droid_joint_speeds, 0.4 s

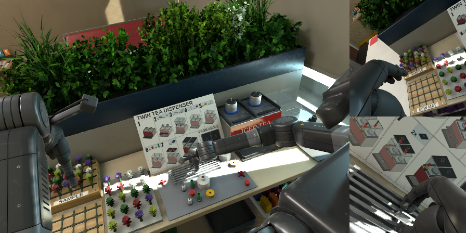R joints 67 5 -89 66 28 -71 85, 585 14 839, 6 -2 -100, 98 -19 6, 22, tips 15 28 125, 24 65 126, 7 65 125, -10 40 66, -21 40 59. L joints 9 114 22 93 110 -81 12, 378 464 1313, 0 0 -100, -100 0 0, 96, tips 15 12 123, 21 -106 124, 4 -106 125, -13 -107 122, -28 -104 102. Torso joints 342. Base. Camera -88 405 1670, 74 -36 -56, -51 -85 -13

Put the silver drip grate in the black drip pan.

[0.00, 0.00, 0.00, -0.01, 0.00, 0.00, 0.00, 0.89, 0.000, 0.015, 0.000, 0.000, -0.015, 0.000, 0.000, -0.012, -0.002, 0.000, 0.000, 0.000, 0.000, 0.000, 0.000, 0.00, 0.00, 0.00, 0.00, 0.00, 0.00, 0.00, 0.00, 0.000, 0.000, 0.000, 0.000, 0.000, 0.000, 0.000, 0.000, 0.000, 0.000, 0.000, 0.000, 0.000, 0.000, 0.000, 0.000, 0.000, 0.000, 0.000]
